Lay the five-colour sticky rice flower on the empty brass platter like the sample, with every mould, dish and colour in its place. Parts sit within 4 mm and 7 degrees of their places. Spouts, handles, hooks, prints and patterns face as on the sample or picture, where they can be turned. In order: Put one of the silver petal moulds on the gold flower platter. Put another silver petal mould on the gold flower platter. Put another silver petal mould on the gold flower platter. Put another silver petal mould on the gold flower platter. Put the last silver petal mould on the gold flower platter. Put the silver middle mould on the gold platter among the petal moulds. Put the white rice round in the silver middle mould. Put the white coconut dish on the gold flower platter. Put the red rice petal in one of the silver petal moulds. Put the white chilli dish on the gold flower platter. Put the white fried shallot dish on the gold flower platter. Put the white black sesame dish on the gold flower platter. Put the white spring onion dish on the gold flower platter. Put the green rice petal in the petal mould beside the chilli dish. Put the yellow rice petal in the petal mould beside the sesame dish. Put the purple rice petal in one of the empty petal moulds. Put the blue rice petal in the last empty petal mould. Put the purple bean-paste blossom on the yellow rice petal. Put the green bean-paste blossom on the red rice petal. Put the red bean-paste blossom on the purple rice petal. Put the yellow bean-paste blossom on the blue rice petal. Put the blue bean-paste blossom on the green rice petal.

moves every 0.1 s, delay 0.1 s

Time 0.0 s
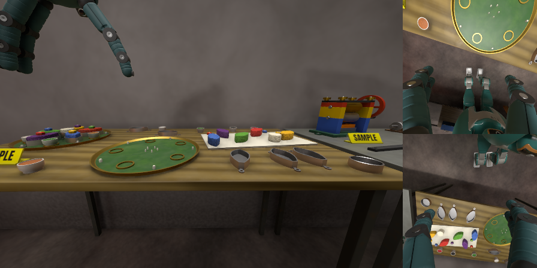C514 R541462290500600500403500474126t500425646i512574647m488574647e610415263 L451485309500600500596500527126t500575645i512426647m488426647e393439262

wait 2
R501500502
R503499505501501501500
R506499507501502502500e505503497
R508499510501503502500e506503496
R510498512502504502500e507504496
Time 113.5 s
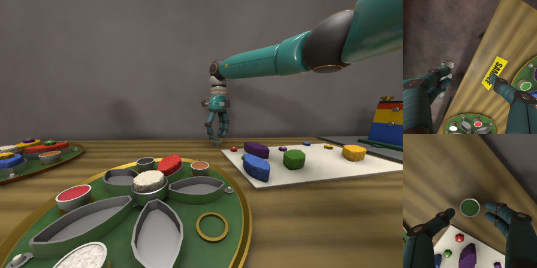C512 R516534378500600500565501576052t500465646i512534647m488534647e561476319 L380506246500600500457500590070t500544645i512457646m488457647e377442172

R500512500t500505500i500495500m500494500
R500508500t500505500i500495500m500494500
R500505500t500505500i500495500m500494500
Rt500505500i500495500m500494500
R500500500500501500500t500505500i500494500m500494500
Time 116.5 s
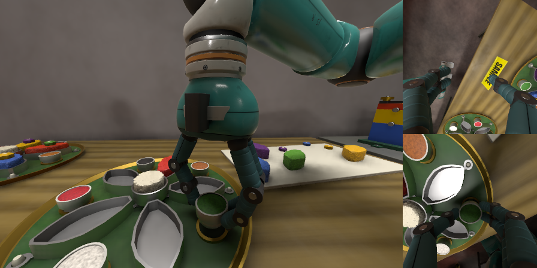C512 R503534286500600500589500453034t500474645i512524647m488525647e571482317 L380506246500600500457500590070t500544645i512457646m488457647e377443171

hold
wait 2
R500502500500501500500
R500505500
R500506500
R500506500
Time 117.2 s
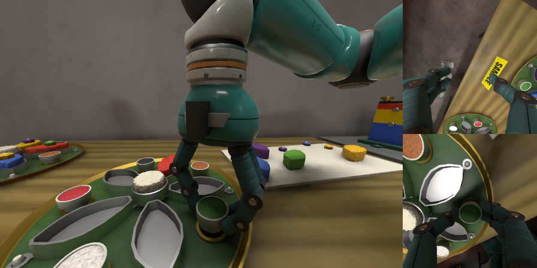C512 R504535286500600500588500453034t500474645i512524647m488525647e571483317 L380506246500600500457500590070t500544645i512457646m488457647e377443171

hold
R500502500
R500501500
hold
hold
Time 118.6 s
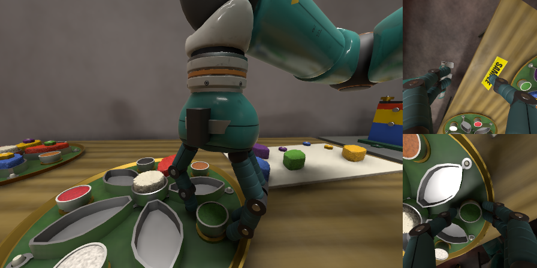C512 R504535286500600500588500453055t500463646i512535647m488535647e572482317 L380506246500600500457500590070t500544645i512457646m488457647e377443171

R523476517500503500500
R536481527500504499500m500501499
R545488534500505499500
R549493537500506500500e561480472
R549496538500506500500e557479468
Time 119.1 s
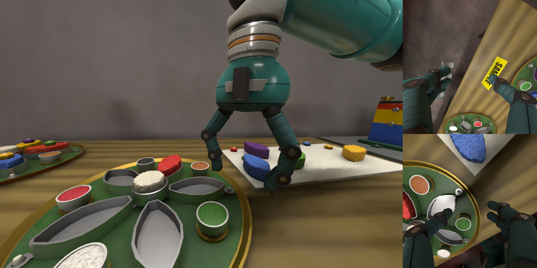C512 R521525299500600500584500446064t500459646i512540647m488540646e598472308 L380506246500600500457500590070t500544645i512457646m488457647e377443171

R548498538500506500500
R548498538500506500500
R549498538500506500500
R548498538500506500500
R542501533500505499500
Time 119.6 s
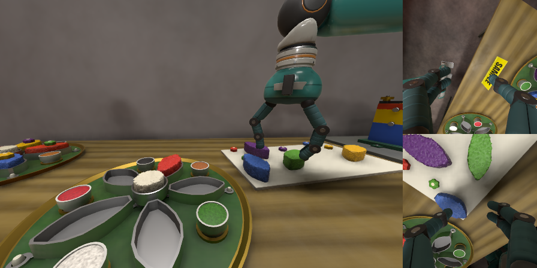C512 R547524320499600500578500437064t500459646i512540647m488540646e618463291 L380506246500600500457500590070t500544645i512457646m488457647e377442171

R535504528500504499500
R523507519501503500500
R513508510
R505506504
hold
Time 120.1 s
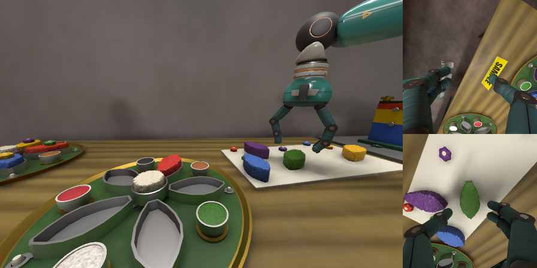C512 R561527330500600500574500433064t500459646i512540647m488540646e622461287 L380506246500600500457500590070t500544645i512457646m488457647e377443171

hold
hold
hold
R500504500t500505500i500495500m500495500
R500509500
R500512500t500505500i500495500
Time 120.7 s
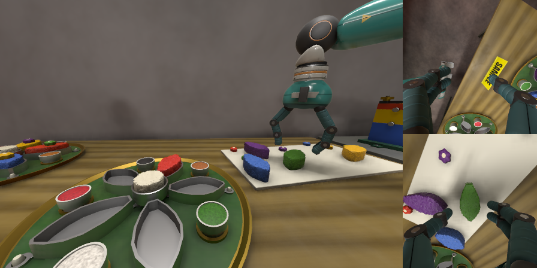C512 R561528331500600500574500433060t500461646i512538647m488538646e622462287 L380506246500600500457500590070t500544645i512457646m488457647e377443171

R500514500t500505500i500495500m500495500
R500512500t500505500i500495500m500495500
R499508500t500505500i500495500m500495500
R499504500t500505500i500495500m500495500
R500502500t500505500i500495500m500495500
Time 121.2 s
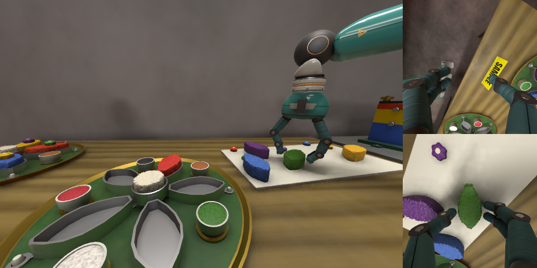C512 R561534331500600500574500433046t500468646i512531647m488531646e621464288 L380506246500600500457500590070t500544645i512457646m488457647e377442171

Rt500505500i500494500m500495500
Rt500501500i500499500m500499500
R500499500t500504499i500497499m500498500
R500497500t500506498i500496499m500497499
R499491499
R497485498t500507499i500495499m500495499
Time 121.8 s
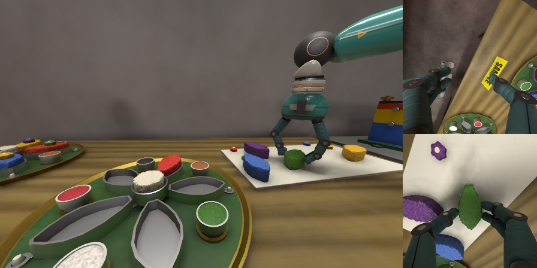C512 R561533331500600500574500433040t500471645i512528647m488529647e622463287 L380506246500600500457500590070t500544645i512457646m488457647e377443171

R490476495t500506499e496492504
R480469490e492493509
R464473483e485500518
R451484476499501499500
R445491475
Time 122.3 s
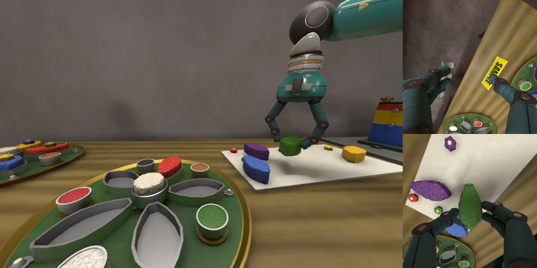C512 R549522325500600500574500433039t500472646i512528647m488528646e615464295 L380507246500600500457500590070t500544645i512457646m488457647e377444171

R443496475500501500500
R443500473500502501500
R443500473
R443500474499501500500e444508529
R443500474499501500500
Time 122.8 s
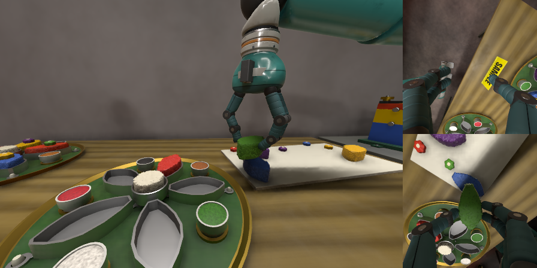C512 R518519311500600500572500431039t500472646i512528647m488528646e589471313 L380506246500600500457500590070t500544645i512457646m488457647e377443171

R443500474500502500500
R443500473
R443500473500501501500
R443500473500501501500
R443500474
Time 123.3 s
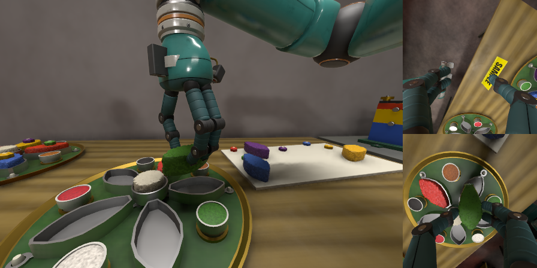C512 R488519296500600500571500429039t500472646i512528647m488528646e554473319 L380505246500600500457500590070t500544645i512457646m488457647e377442172

R444503474499501501500
R453510478
R465517483500501500500
R481518492
R494515498
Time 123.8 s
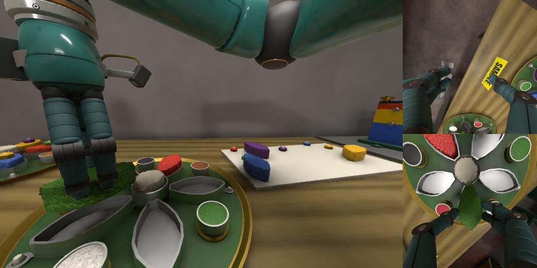C512 R463525285501600500570499428039t500472646i512528647m488528646e531475314 L380505246500600500457500590070t500544645i512457646m488457647e377443172

R500509500
R501503500500500501500
hold
hold
R500500500
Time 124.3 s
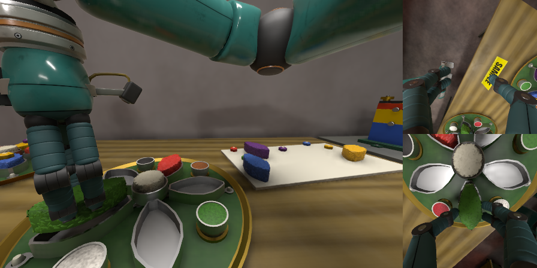C512 R463528285500600500569500428039t500472646i512528647m488528646e531477314 L380505246500600500457500590070t500544645i512457646m488457647e377443171

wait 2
R500503500
R500507500
R499510500
R499510500
R500508500
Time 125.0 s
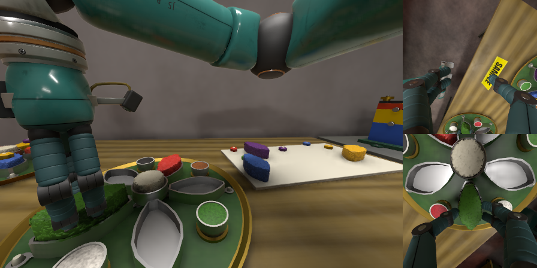C512 R463532285500600500569500428039t500472646i512528647m488528646e531479314 L380505246500600500457500590070t500544645i512457646m488457647e377442171

R500506500
R500504500
hold
hold
hold
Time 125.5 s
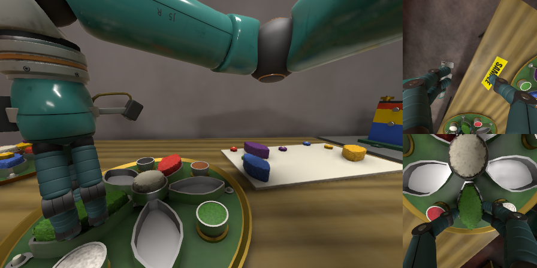C512 R463534285500600500569500428042t500470646i512529647m488529646e531480314 L380505246500600500457500590070t500544645i512457646m488457647e377442171

R500501500t500503499i500497499m500498499
Rt500501500i500499500m500499500
Rt500498500i500502500m500502500
Rt500497500i500503500m500503500
R500499500t500496500i500504500m500504500
R500497500t500492500i500508500m500508500
R501491500t500490500i500509500m500509500
R504485502
R516479507
R532477512
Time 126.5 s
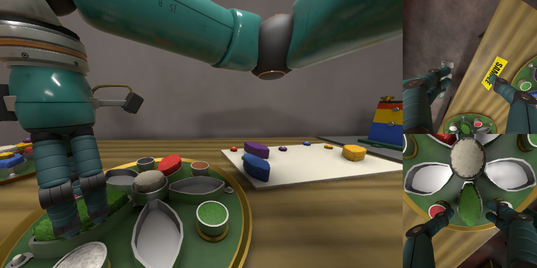C512 R464529286500600500569500428062t500460646i512539647m488539646e534477315 L380505246500600500457500590070t500544645i512457646m488457647e377442171

R547483518500501500500
R556491521
R561497523
R561500524
R561501523500501499500
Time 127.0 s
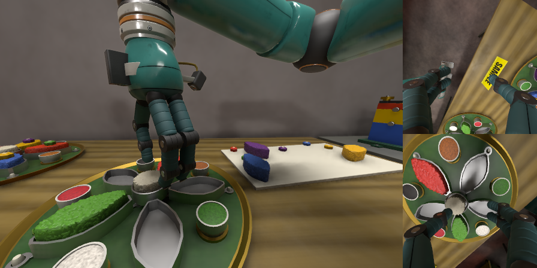C512 R491523296500600500569500427063t500459646i512539647m488539646e566475318 L380505246500600500457500590070t500544645i512457646m488457647e377442171

R561500523e570491486
R561500523e569488479
R561500523e566487472
R560500524500501500500e561486466
R560500524e557483461
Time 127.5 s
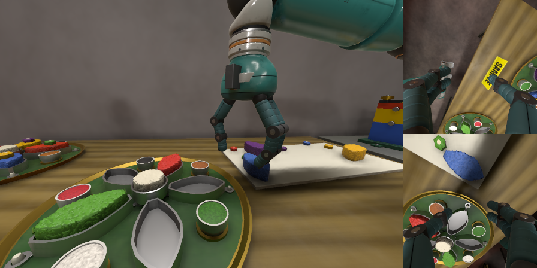C512 R524522309500600500568500427063t500459646i512539647m488539646e602468306 L380505246500600500457500590070t500544645i512457646m488457647e377442171

R561500523e549479458
R561500523e541476457
R561500523500501499500
R560499524
R560500524
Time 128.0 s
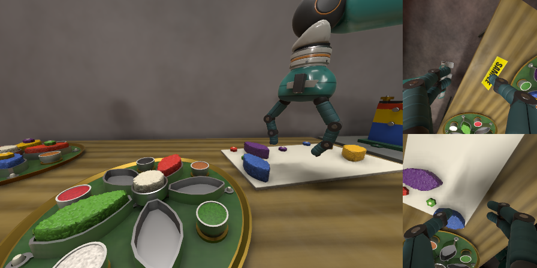C512 R557523321500600500567500425063t500459646i512539647m488539646e624457283 L380505246500600500457500590070t500544645i512457646m488457647e377443171

R560500524500500500500
R560500523
R560500523500501500500
R560501524
R560501524
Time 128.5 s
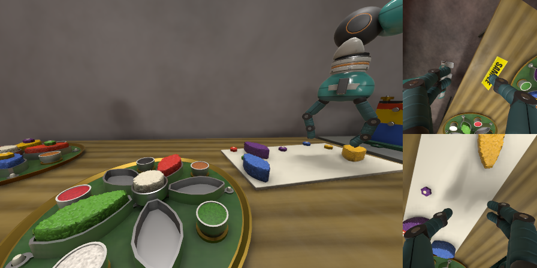C512 R590523334500600499566500425063t500459646i512539647m488539646e628449271 L380506246500600500457500590070t500544645i512457646m488457647e377443171

R554503521
R546506518501500500500
R531509512
R516509507
R506506503
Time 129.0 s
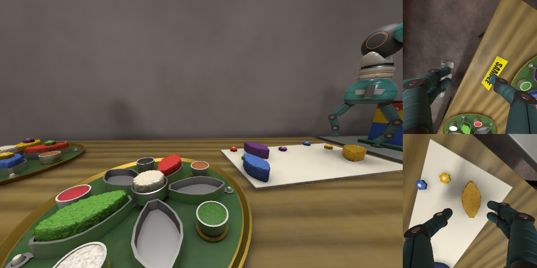C512 R614526343499600500566500425063t500459646i512539647m488539646e629450272 L380505246500600500457500590070t500544645i512457646m488457647e377443171

R501503501
hold
hold
hold
R500504499500501500500t500505500i500495500m500495500
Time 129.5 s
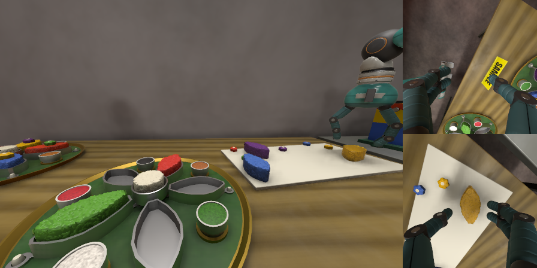C512 R615527343500600500566500425063t500459646i512539647m488539646e629451272 L380505246500600500457500590070t500544645i512457646m488457647e377443171

R501509499
R501513500t500505500i500495500m500495500
R500514500t500505500i500495500m500495500
R500512500t500505500i500495500m500495500
R500509500t500505500i500495500m500495500
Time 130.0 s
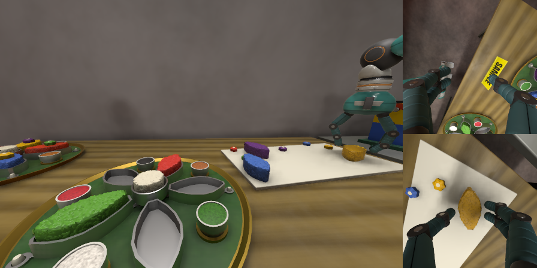C512 R615533343500600500565500424050t500466646i512533647m488533646e629452273 L380505246500600500457500590070t500544645i512457646m488457647e377443171

Rt500505500i500495500m500495500
R500502500t500505500i500494500m500495500
Rt500506500i500494500m500495500
Rt500501500i500499500m500499500
R500499500t500505499i500497499m500498500
R499496500t500506498i500496498m500497499
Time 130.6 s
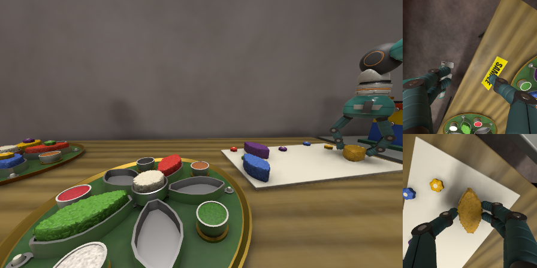C512 R615534343500600500565500424041t500470646i512528647m488529647e629453273 L380506246500600500457500590070t500544645i512457646m488457647e377443172

R499491500t500507498i500494499m500495499
R497484499500499500500
R486474497500495500500
R473468494500490500500
R457473490500484499500
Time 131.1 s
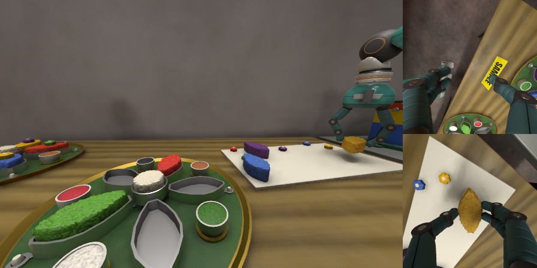C512 R609524342500600500571500429039t500471645i512528647m488528647e628450271 L380505246500600500457500590070t500544645i512457646m488457647e377442171

R443484487500480499500
R437494486500477500500
R436498486500477500500e493510519
R436500486500477500500e489515526
R435499486500476500500e485519531
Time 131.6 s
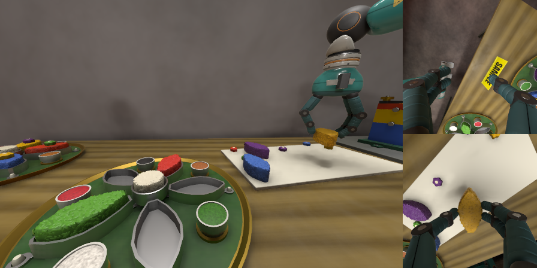C512 R576519335501600501593500463039t500471645i512528647m488528647e625454279 L380505246500600500457500590070t500544645i512457646m488457647e377442171

R436501486499476500500e481523535
R436499487500477501500e474521538
R436500486500477501500e469521538
R436500486500477500500e461521540
R435499487500477500500e455518539
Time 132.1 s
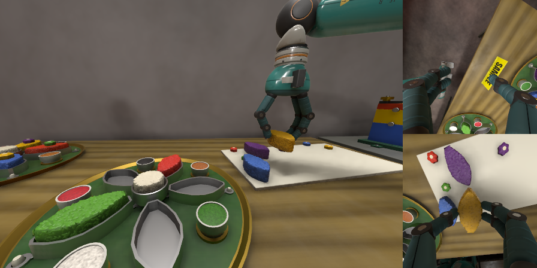C512 R541520327500600501600500506039t500471645i512528647m488528647e610466300 L380506246500600500457500590070t500544645i512457646m488457647e377443171

R436501486499477500500e449516536
R436499486500477501500e446512531
R435500486500477501500
R435500486500476500500
R436500486500476500500
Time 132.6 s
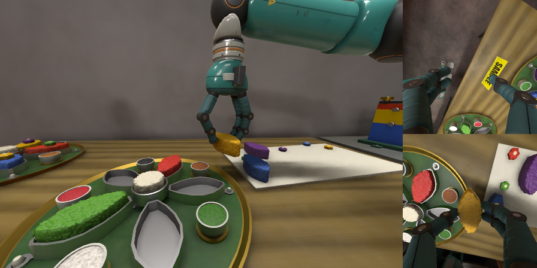C512 R506520320500600500588500548039t500471645i512528647m488528647e579472316 L380506246500600500457500590070t500544645i512457646m488457647e377443171

R436499486500477501500
R435499486500477501500
R435500486500477500500
R437503487500477500500
R445510488500480501500
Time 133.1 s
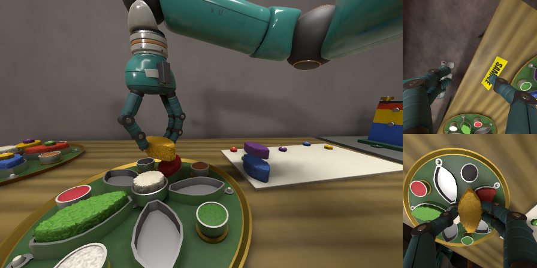C512 R471521312501600500559500581039t500471645i512528647m488528647e544473318 L380506246500600500457500590070t500544645i512457646m488457647e377443172

R457516490500485501500
R476518495500492501500
R492516499
R500511501
hold
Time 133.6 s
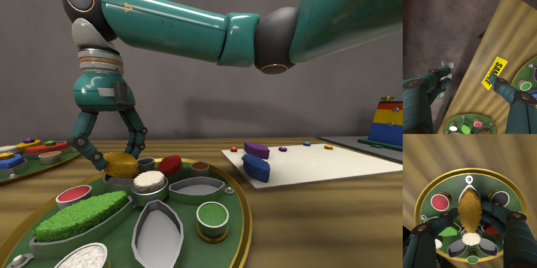C512 R460529310500600500547500588039t500471645i512528647m488528647e534477315 L380506246500600500457500590070t500544645i512457646m488457647e377443171

hold
hold
hold
R501503500500499500500
R501506500
R501509500
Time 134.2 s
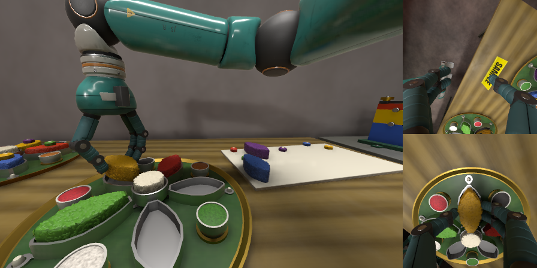C512 R460530310500600500546500589039t500471645i512528647m488528647e534478315 L380506246500600500457500590070t500544645i512457646m488457647e377443171

R500510500
R500509499
R500507500
R500504500
hold
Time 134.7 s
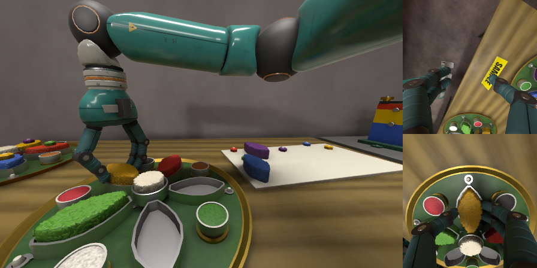C512 R460534310500600500546500589039t500471645i512528647m488528647e534480315 L380506246500600500457500590070t500544645i512457646m488457647e377443171

hold
R500500500t500504499i500496499m500496499
R500501500t500501500i500499500m500499500
Rt500499500i500501500m500501500
Rt500498500i500502500m500503500
R500498500t500497500i500504500m500504500
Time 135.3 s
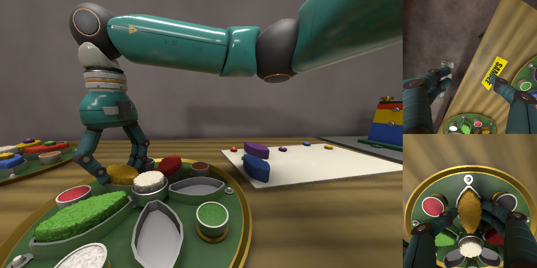C512 R460535310500600500546500589042t500470646i512529647m488529647e534480315 L380506246500600500457500590070t500544645i512457646m488457647e377443171

R500496500t500496500i500505500m500505500
R501491500t500491500i500510500m500509500
R504487502m500507500
R518484508500503500500i500506500
R534484516500507500500i500502499
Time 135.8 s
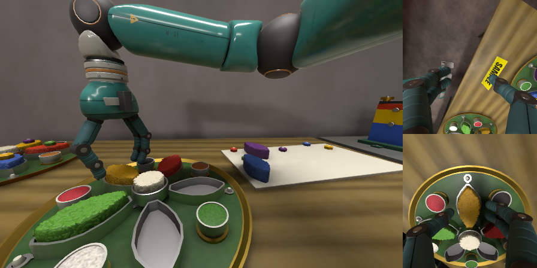C512 R463529311500600500548500588060t500461646i512538647m488538647e537477316 L380506246500600500457500590070t500544645i512457646m488457647e377443171

R548489522500510500500
R556494525500511500500
R559497527500512500500
R559498527500512499500
R559498527500512499500
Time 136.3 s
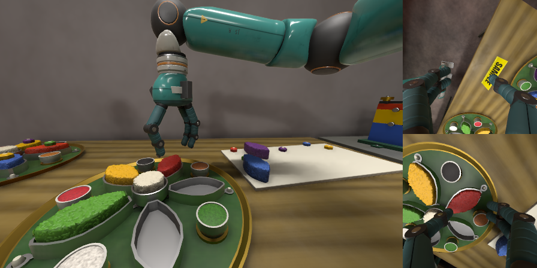C512 R492526325500600500565500576061t500460646i512539646m488538647e566475318 L380506246500600500457500590070t500544645i512457646m488457647e377443171

R558498527500512500500
R558498527500512500500
R559498526499512499500
R559498527499512499500
R557499527500512500500
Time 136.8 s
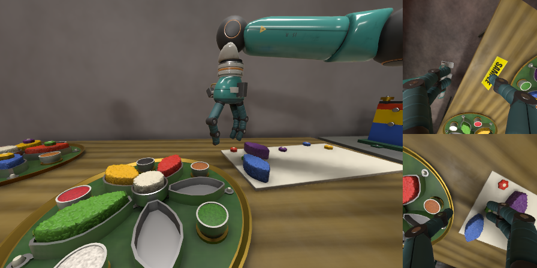C512 R524524339500600500580500560061t500460646i512539646m488538647e593472311 L380506246500600500457500590070t500544645i512457646m488457647e377443171

R552502524500511500500
R544504520500509500500
R529507514500506499500
R516508508501504499500
R506506503
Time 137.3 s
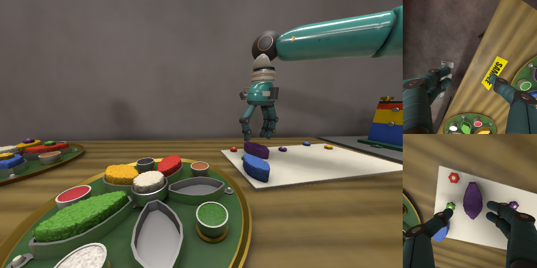C512 R544527348500600500588500547061t500460646i512539646m488538647e604471304 L380506246500600500457500590070t500544645i512457646m488457647e377443171

R502503501
R500501500
hold
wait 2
R499504500t500504500i500496500m500496500
R499508500t500505500i500495500m500495500
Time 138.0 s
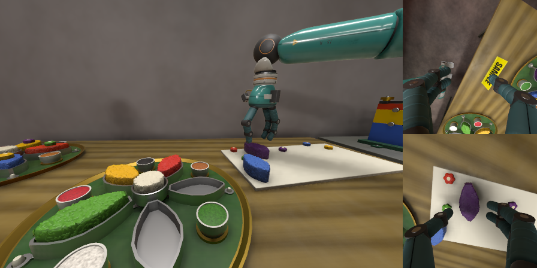C512 R544528348500600500588499547061t500460646i512539646m488538647e604471304 L380506246500600500457500590070t500544645i512457646m488457647e377443171

R499512500499501500500t500505500m500495500e500501500
R499513500t500505500i500495500m500495500
R500511500t500505500i500495500m500495500
R500509499t500505500i500495500m500495500
R500505500t500505500i500495500m500495500
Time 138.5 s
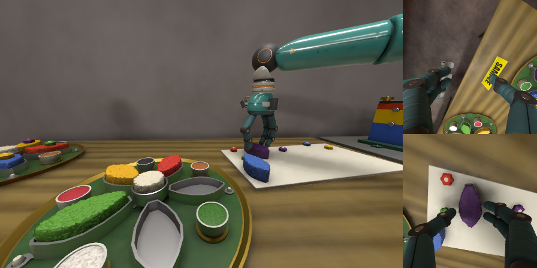C512 R544534348500600499589500546047t500467646i512532646m488531647e604473304 L380506246500600500457500590070t500544645i512457646m488457647e377443171

Rt500505500i500495500m500495500
Rt500501500i500495500m500498500
Rt500502499i500499500
R500499500t500506498i500497499m500496499
R500496500t500507498
R499491499i500496499m500495499
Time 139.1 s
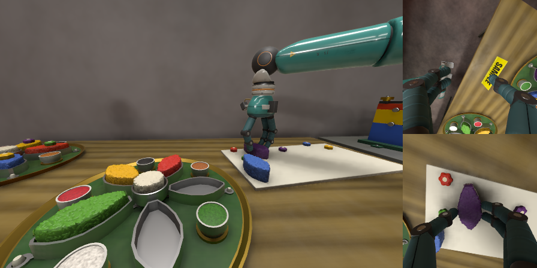C512 R544534348500600500589500546041t500470645i512528647m488528647e604473304 L380506246500600500457500590070t500544645i512457646m488457647e377443171

R498484497
R491475488
R482470477
R471476465
R463486455500501500500
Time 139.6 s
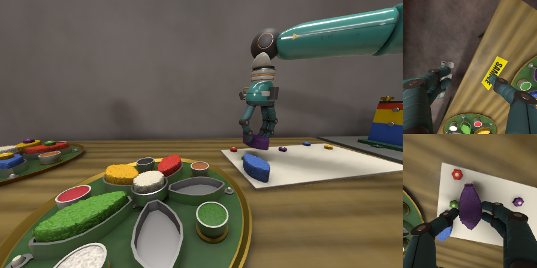C512 R538523341500600500589500546040t500471645i512528646m488528647e602469305 L380506246500600500457500590070t500544645i512457646m488457647e377443171

R458494450
R458498450
R458500450
R459501449
R458501449500501500500e456503517
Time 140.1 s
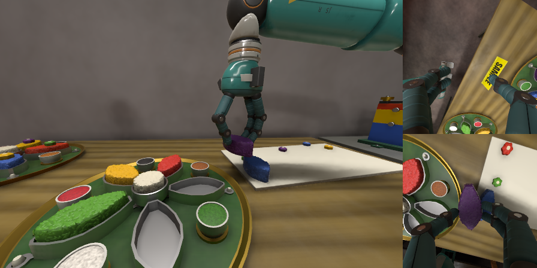C512 R516521315500600500589500546040t500471645i512528646m488528647e588472313 L380506246500600500457500590070t500544645i512457646m488457647e377443172

R458500450
R458500450
R459503451
R463508456499501500500
R470513464
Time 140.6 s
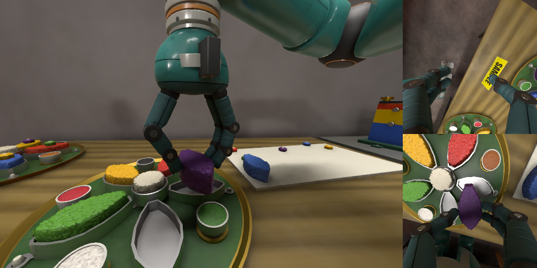C512 R494522288500600501589499545040t500471645i512528646m488528647e557474319 L380506246500600500457500590070t500544645i512457646m488457647e377443172

R483516480
R494516493
R500510500
hold
R500500500500500501500
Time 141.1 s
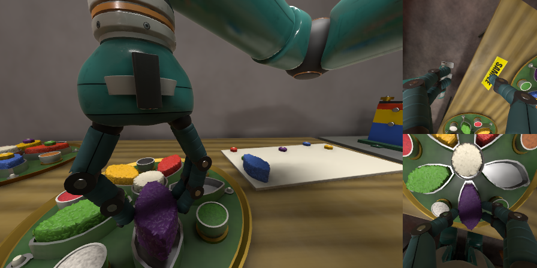C512 R487528280501600500590500544040t500471645i512528646m488528647e551478318 L380506246500600500457500590070t500544645i512457646m488457647e377443171

hold
hold
hold
R500503500
R499506499
R500509499
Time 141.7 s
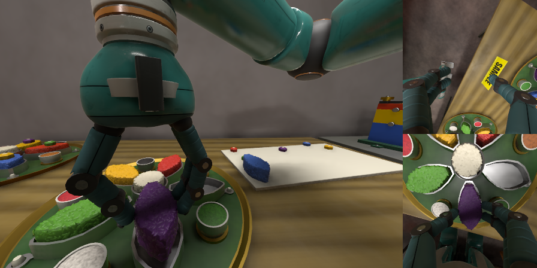C512 R487529280500600500590500544040t500471645i512528646m488528647e551479318 L380506246500600500457500590070t500544645i512457646m488457647e377443171

R500510499
R500509500
R500506500
R500503500
hold
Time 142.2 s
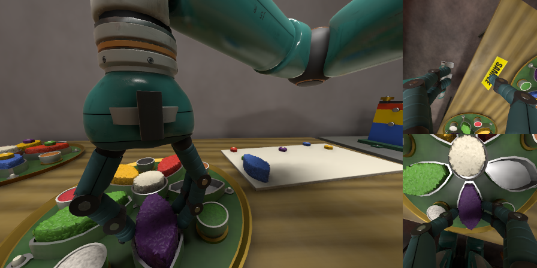C512 R487534280500600500590500544040t500471645i512528646m488528647e551482318 L380506246500600500457500590070t500544645i512457646m488457647e377443171

R500501500
hold
R500500500
hold
Rt500504499i500497499m500496499
Rt500501500i500499500m500499500
R500501500t500499500i500501500m500501500
